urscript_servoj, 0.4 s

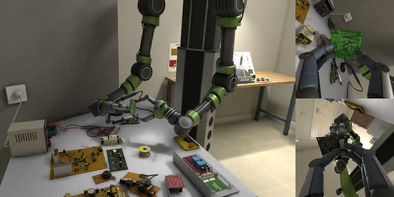R joints 13 4 63 109 -99 136, 395 -77 145, -42 91 5, -80 -34 -50, 7, tips 0 -16 145, 12 7 147, -12 7 146. L joints -9 -14 83 123 -90 30, 394 -39 155, 43 -90 -7, -42 -26 87, 54, tips 0 36 145, 12 -35 147, -12 -35 147. Torso joints 649. Base. Camera 1146 644 543, -73 -60 -31, -64 77 2
servoj([0.2300, 0.0628, 1.0983, 1.9060, -1.7345, 2.3795]) # right
rq_move(242) # right
set_thumb([0.000, -0.016, 0.145]) # right
set_index([0.012, 0.007, 0.147]) # right
set_middle([-0.012, 0.007, 0.146]) # right
servoj([-0.1630, -0.2490, 1.4475, 2.1490, -1.5688, 0.5291]) # left
rq_move(146) # left
set_thumb([0.000, 0.036, 0.145]) # left
set_index([0.012, -0.035, 0.147]) # left
set_middle([-0.012, -0.035, 0.147]) # left
set_torso([0.649])
set_base([0.000, 0.000, 0.0000])

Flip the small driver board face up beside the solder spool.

servoj([0.2282, 0.0627, 1.0989, 1.9058, -1.7337, 2.3797]) # right
rq_move(255) # right
set_thumb([0.000, 0.001, 0.137]) # right
set_index([0.012, -0.007, 0.139]) # right
set_middle([-0.012, -0.006, 0.140]) # right
servoj([-0.1654, -0.2479, 1.4465, 2.1487, -1.5675, 0.5291]) # left
rq_move(110) # left
set_thumb([0.000, 0.046, 0.146]) # left
set_index([0.012, -0.045, 0.146]) # left
set_middle([-0.012, -0.045, 0.147]) # left
